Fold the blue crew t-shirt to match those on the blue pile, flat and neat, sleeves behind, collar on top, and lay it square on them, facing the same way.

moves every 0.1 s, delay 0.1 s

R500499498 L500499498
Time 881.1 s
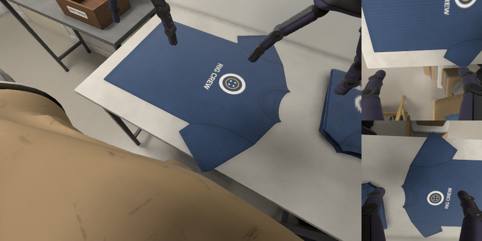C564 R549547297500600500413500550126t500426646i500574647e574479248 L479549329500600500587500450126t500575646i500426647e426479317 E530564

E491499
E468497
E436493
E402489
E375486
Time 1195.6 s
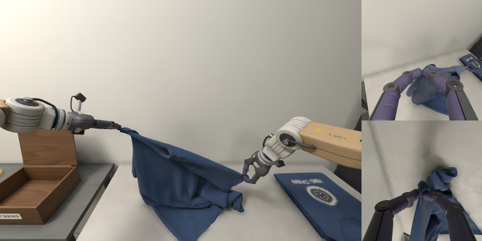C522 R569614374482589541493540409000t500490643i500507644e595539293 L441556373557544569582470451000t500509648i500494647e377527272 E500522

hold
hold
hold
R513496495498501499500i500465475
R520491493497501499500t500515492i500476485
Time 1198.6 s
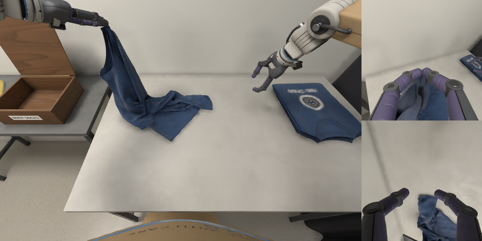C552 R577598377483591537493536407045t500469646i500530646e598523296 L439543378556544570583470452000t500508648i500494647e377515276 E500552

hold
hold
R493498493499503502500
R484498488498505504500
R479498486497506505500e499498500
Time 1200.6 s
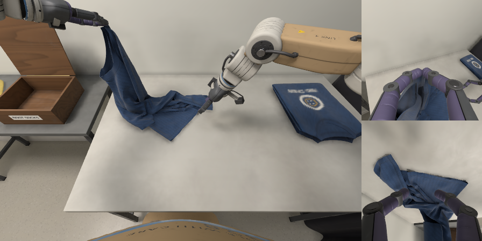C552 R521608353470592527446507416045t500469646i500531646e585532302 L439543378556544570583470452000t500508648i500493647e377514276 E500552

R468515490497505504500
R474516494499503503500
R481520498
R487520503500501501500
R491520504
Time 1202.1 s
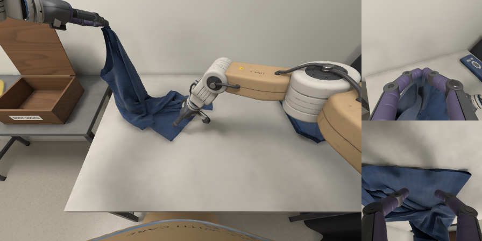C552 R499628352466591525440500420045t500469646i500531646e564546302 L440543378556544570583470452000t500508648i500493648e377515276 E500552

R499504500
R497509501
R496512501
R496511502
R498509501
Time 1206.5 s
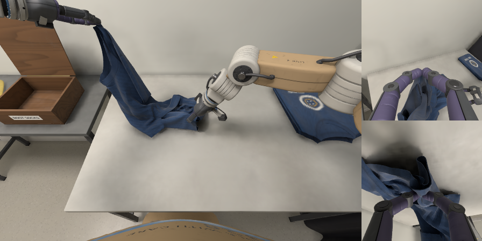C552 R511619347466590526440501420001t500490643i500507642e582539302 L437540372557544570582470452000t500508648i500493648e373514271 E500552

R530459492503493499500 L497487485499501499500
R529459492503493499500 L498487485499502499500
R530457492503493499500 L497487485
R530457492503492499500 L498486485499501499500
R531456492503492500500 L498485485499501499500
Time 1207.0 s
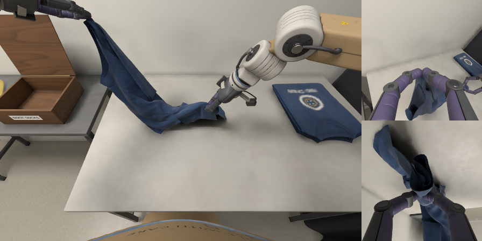C552 R528595343464589528452508413000t500490643i500507642e599526297 L435533365559544568581468450000t500508648i500493648e370513266 E500552

R531456492503492500500 L497485485
R532456491503493499500 L497486485499502500500
R531456491503493499500 L497487485499502499500
R532455492503493499500e518476477 L497486484
R530456492504493499500e515474476 L497486484499501499500e498495492
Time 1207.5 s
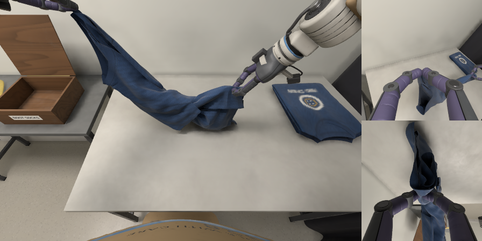C552 R544573339461588529464514408000t500490643i500507642e613516286 L433526357561544566579466449000t500508648i500493648e368512261 E500552

R530457493504494499500e512474475 L497486485
R529460494504496499500e510476475 L497487485499502500500
R527462495505499500500e508478475 L497488485499502500500
R526463495505500500500e507481477 L496488486499501499500
R526464494505499499500e505483479 L496489486499501499500
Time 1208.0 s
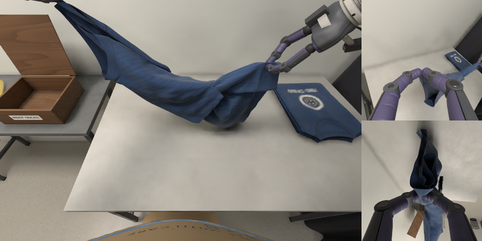C552 R557553337460586532472521407000t500490643i500507642e620503272 L431521351563544564578465448000t500508648i500493648e366511257 E500552

R525465495505499499500e503484480 L496489486
R524466495505500499500e501484480 L496489486500501499500
R524466495505500500500e500486483 L496489486499501499500
R523468495505500500500e499488486 L496489487
R522469496505499499500t500525486e496486486 L497490488499502500500
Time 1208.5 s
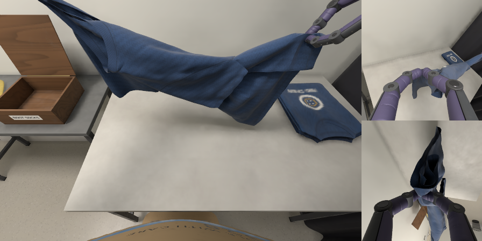C552 R571535335460583539472530409000t500490643i500507642e623495260 L428516344565543563576463447000t500508648i500493647e364511253 E500552

R521471496504499499500e494485487 L497491488
R520472496504500499500i500467478 L497491489500501499500
R519472496504500499500t500525485 L497491489
R518474496504500499500 L497491489499501500500
R517476496504500500500 L497491489499501500500
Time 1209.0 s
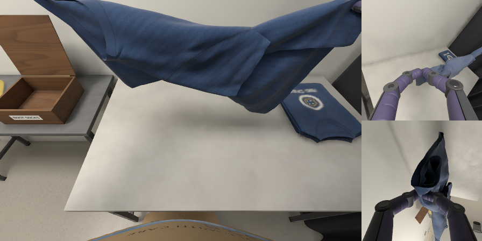C552 R583518333460579546474538411000t500490644i500507643e621489253 L427511338566543561575462446000t500508648i500493647e363511250 E500552

R516477496504500500500 L498492490
R514479496503500499500e488486493 L498494491500501499500
R509487497e490489494
R503494498 L498497497
L500498499
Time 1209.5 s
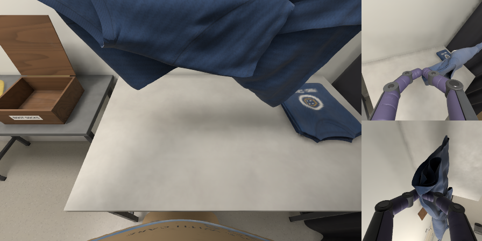C552 R590508332460577550474543413000t500490644i500507643e616483250 L425508334568543560574460445000t500508648i500494647e363511248 E500552

hold
hold
hold
hold
R501499499
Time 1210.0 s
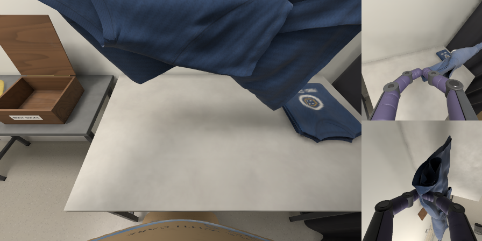C552 R590508332460577550474543413000t500490644i500507643e616483250 L425508334568543559574460445000t500508648i500494647e363511249 E500552

hold
E500495
E500476
E500452
E500436
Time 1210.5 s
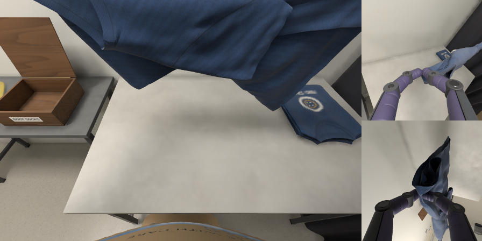C551 R590508332460577550474543413000t500490644i500507643e616483250 L425508333568543559573460445000t500508648i500494647e363511248 E500550

E500441
hold
hold
hold
hold
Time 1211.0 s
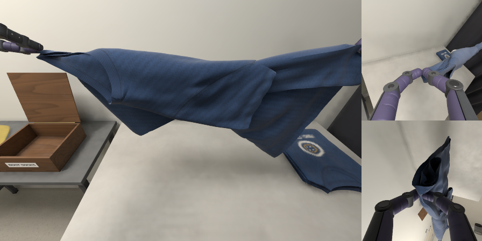C536 R590514329460577550474543413000t500490644i500507643e616489246 L426514330568543559573460445000t500508648i500494647e363517245 E500536

hold
hold
hold
hold
hold
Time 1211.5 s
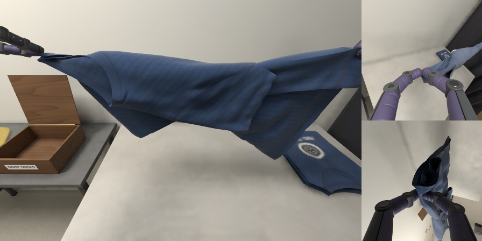C536 R590514329460577550474543413000t500490644i500507643e616489246 L426514330568543559573460445000t500508648i500494647e363517245 E500535

hold
R500505493499500499500 L499504494498500500500
R500512489497499499500 L499511489496500501500
R500515486495498499500 L499514485496500500500
R500516485494498498500 L499515485496500500500
R500518485494498498500 L499516485495500500500
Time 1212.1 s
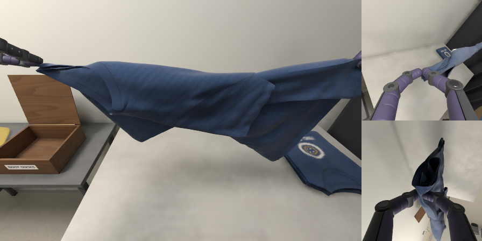C536 R590519325461580545476539411000t500490644i500507643e618491245 L425519326568546557574458447000t500508648i500494647e362519244 E500535

R499519484494498498500 L499517484494500500500
R499520483494498498500 L499519483494500500500
R499521482494498498500 L499520482494500501500
R500522482493498498500 L499520481493500501500
R500523482493497498500 L499521481493501500500
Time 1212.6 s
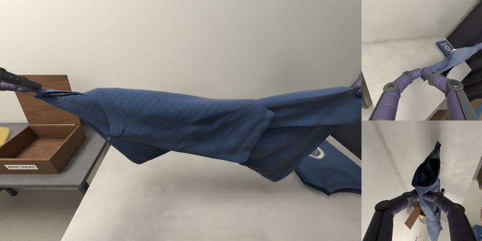C536 R589531317462586535481530407000t500490644i500507643e623495244 L425530318567552553574453452000t500508648i500494647e359525240 E500535

R499524480492497498500 L499523480493501500500
R499525480492497497500i500466477 L499523480493500500500
R499525479492497497500 L499523479493500500500
R499526480492497497500 L498524479493500500500
R499527485493498498500 L499525484493500501500
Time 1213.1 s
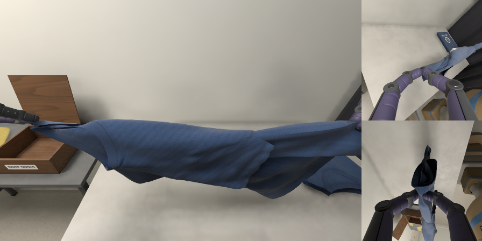C536 R589544307465591521487517402000t500490644i500507643e626499242 L424542308568557546574447457000t500508648i500494647e357533235 E500535

R500528492494498498500e504507505 L499527491494500501500
R500529505497498497500e501505510 L500528506496499502500
R500528517499498497500e498505516 L500528518
R500529524501499497500e497506520 L500529524500499503500
R500529526502499497500e497509522 L500529525500498503500
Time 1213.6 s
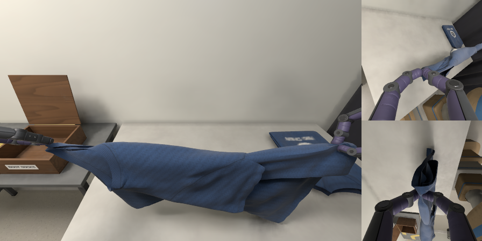C536 R588560309469594514491511401000t500490644i500507643e628502247 L424558311566562542575446462000t500508648i500494647e357537235 E500535

R500529525502499498500e497511523 L500528525500498503500
R501529525502499498500 L500529525501498502500
R500530526502499497500 L500530525501498502500
R500529525503499497500e494513525 L499529525501497503500
R500529525503499497500e494517526 L499529525
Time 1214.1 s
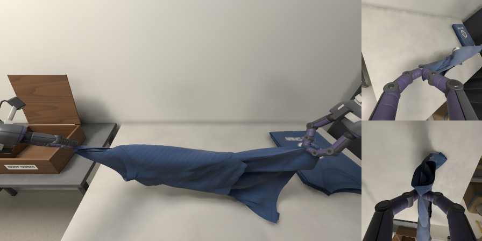C536 R588576323473595515494513401000t500490644i500507643e625507258 L424574324562565544579450464000t500508648i500494647e358535242 E500535

R501530526503499497500e493519526 L500530525501498502500
R500529526 L500529525501497503500
R500529525503500498500 L500528526501497503500
R500529525504500498500e491518521 L501527525501497503500
R500528524504500498500e491521521 L501526524501498503500
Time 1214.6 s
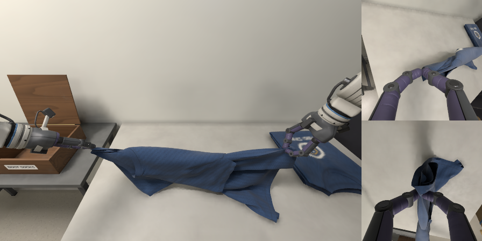C536 R588592336477596518496517402000t500490644i500507643e621515271 L425590338557568546582453467000t500508648i500494647e361533253 E500535

R500528524504500498500e489519520 L501525524501498503500
R500527523504500498500 L501524523501497503500
R500527522504499499500 L500524522501497503500
R500526522504499499500 L500523522501498503500
R500525521503500498500 L501522521501498503500
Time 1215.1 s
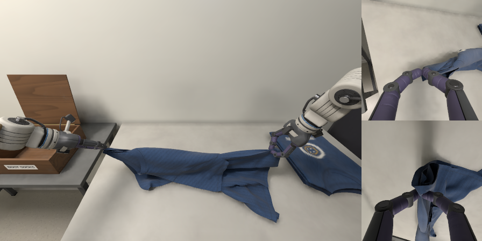C536 R588608349479595522497522403000t500490644i500507643e616524280 L425604351552570548585458469000t500508648i500493647e368535265 E500535

R500523520503500498500 L501521521501498503500e517505524
R500523520504500499500 L501521520501498502500
R500522519504500499500 L501520519501498502500
R500521517503500499500 L501519517501498503500
R500520517503500499500 L501517517501498503500
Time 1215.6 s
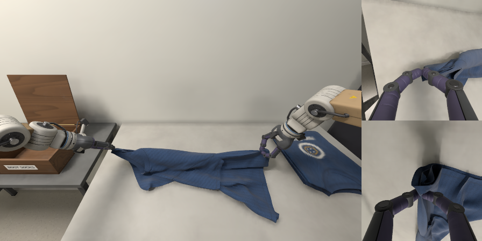C536 R588620359481595526498526404000t500490644i500507643e608533288 L426615361548572550587461471000t500508648i500493648e376539276 E500535

R500519516503500498500 L501517516501498502500
R500517515503500498500 L501516515501498502500
R500516514 L500515514501498502500
R500514512502500499500 L500512512501498502500
R500508506 L501507506
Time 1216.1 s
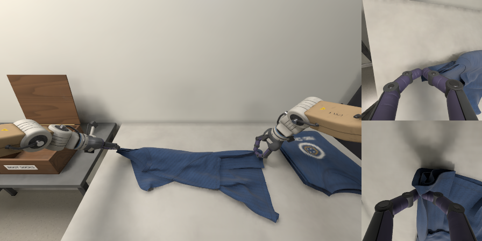C536 R588631369483594529499529404000t500490644i500507643e597543294 L426625371544573552590465474000t500508648i500493648e384545284 E500535

L500501501
hold
hold
hold
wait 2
R500498497
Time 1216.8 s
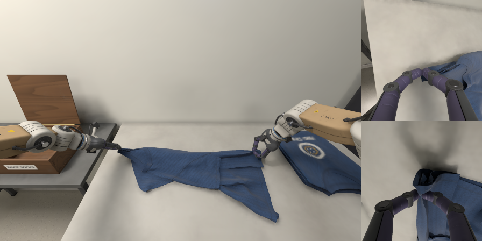C536 R588633371483594530499531405000t500490644i500507643e594546295 L426627372543573553590466474000t500508648i500493648e386547285 E500535

hold
R500498497
hold
R500498497
R503495497t500522487i500470481 L498496497t500469480i500540470
R507491497t500506496i500489494 L495491495t500489491i500518487
R511488497t500486501i500514502 L492487493t500514498i500488498
R512487497t500479502i500523503 L491486493t500522499i500476499
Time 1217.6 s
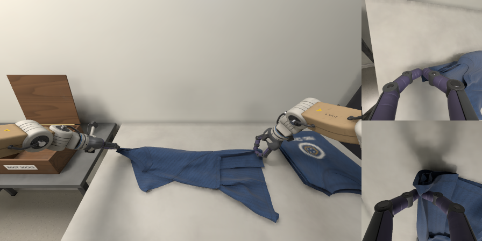C536 R589631370483594530499531405001t500490644i500507643e595545295 L425625371543573553590466474000t500509647i500493647e384546284 E500535

R509489497t500479503i500526504 L493489494t500523500i500473501
R504494497t500490501i500515502 Lt500512500i500483501
Ri500505501 Lt500503500i500494500
R500498498t500501500
hold
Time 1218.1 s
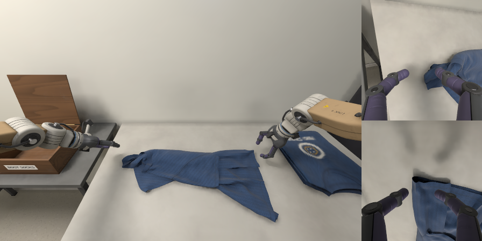C536 R593628370484594530499531405046t500468646i500531646e597543294 L422622370543573553590466474046t500532646i500470646e381543282 E500535

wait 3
L500498499
hold
R500499497 L501498499
hold
hold
R502491490499500501500 L501491494496496498500
R504483483497500501500 L502483490492492495500
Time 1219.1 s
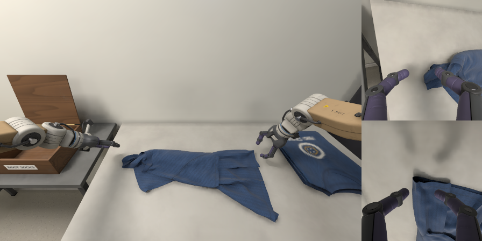C536 R593628370483594530499530405045t500469646i500531647e597543294 L422621370543574552590465475045t500531646i500469646e382543282 E500535

R506476478496500501500 L503477487490489493500
R507474475495499502500 L504476486488488493500
R507473474494499502500 L504474486487487492500
R507474474493500502500 L504474487487487492500
R506476476494500501500 L503477488488488493500
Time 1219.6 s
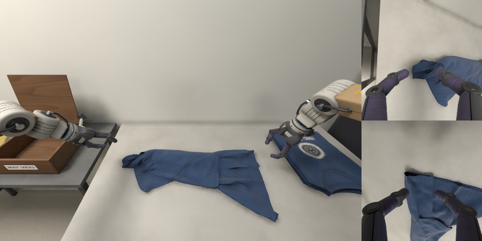C536 R595617360481595524499524403045t500469646i500531647e607532289 L424611364542577547588452499045t500531646i500469646e378536279 E500535

R505480480495500501500 L503480489490491494500
R503487488 L502488493494495496500
L501495497498498499500
hold
hold
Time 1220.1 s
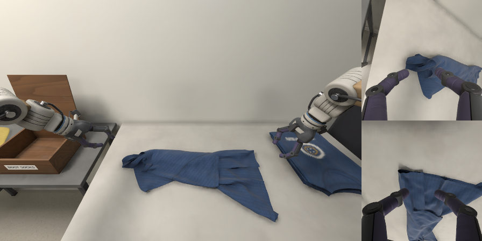C536 R598609353480596518499518402045t500469646i500531647e610526285 L425604360542580542582446519045t500531646i500470646e378532278 E500535

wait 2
E500508
E500529
E500553
E500565
E500554
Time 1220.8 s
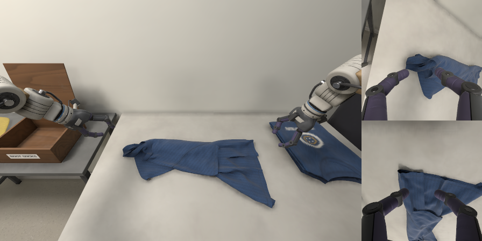C539 R597607354480596517499518402045t500469646i500531647e610525286 L425602361542580542582447519045t500531646i500470646e378531278 E500539

hold
hold
hold
hold
hold
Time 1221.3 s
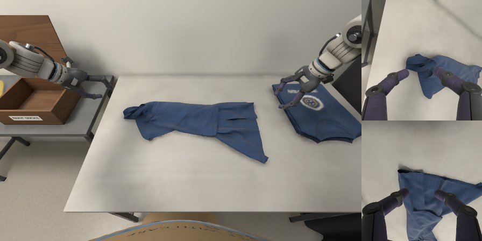C552 R597603357480596517499518402045t500469646i500531647e610520289 L424598363542580542582447519045t500531646i500470646e378526281 E500552

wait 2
R499499498
R498499498 B500499500
R498499497 B500498500
R497499497 B501497500
R496498498 B501496500
R494499498 B501494500
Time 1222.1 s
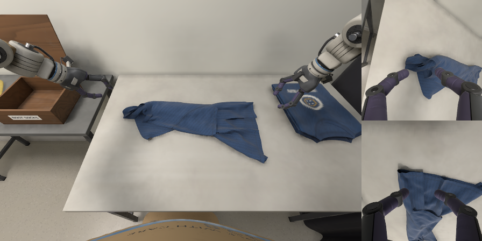C552 R596603356480596517499518402045t500469646i500531647e610520289 L424598363542580542582447519045t500531646i500469646e378526281 E500552

R493499497 B501493500
R493499497 B501493500
R492498497 B501492500
R490498497 B501491500
R490499497 B502490499
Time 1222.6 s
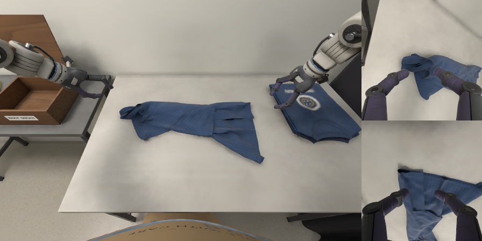C552 R592602356480596517499518402045t500469646i500531647e610520289 L424598363542580542582447519045t500531646i500469646e377526281 E500552

R489499497 B502489499
R488499497 B502488500
R488499496 B501488500
R487499496 B502487500
R485498496 B502486500
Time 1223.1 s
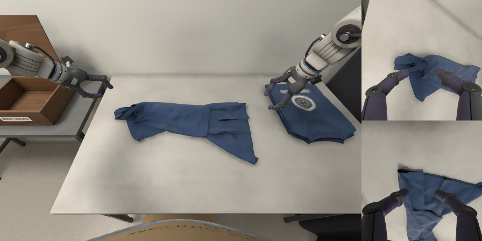C552 R586603355480596517499518402045t500469646i500531647e609519289 L424598363542580542582447519045t500531646i500469646e377526281 E500552

R485499497 B502485500
R485499496 B502484499
R485499496 B502484499
R484499496 B502484500
R483499496500499500500 B503484500
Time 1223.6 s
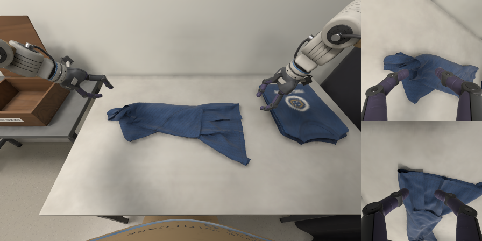C552 R578602354480596517499518402045t500469646i500531647e608519290 L424598363542580542582447519045t500531646i500470646e378526281 E500552

R482498496 B503483499
R483499497 B502483499
R484499496 B502483500
R482498495 B503483500
R483498496 B503483500
